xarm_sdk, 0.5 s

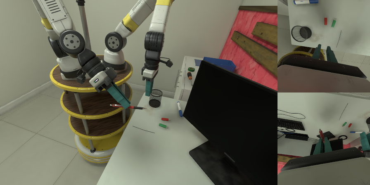R 598 14 261, 51 48 -72, -83 49 -26, 9. L 467 199 179, 0 0 -100, 66 -76 0, 24. Camera 938 -121 571, -72 39 -58, 45 89 5
right.set_servo_cartesian([598.2, 13.9, 261.4, -159.7, 40.2, -107.2])
right.set_gripper_position(66)
left.set_servo_cartesian([467.5, 198.5, 178.6, -179.8, 0.1, 40.9])
left.set_gripper_position(185)

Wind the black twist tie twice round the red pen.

right.set_servo_cartesian([562.8, -70.9, 340.2, -152.5, 35.3, -94.4])
right.set_gripper_position(0)
left.set_servo_cartesian([479.8, 159.6, 138.3, -179.9, 0.0, 40.9])
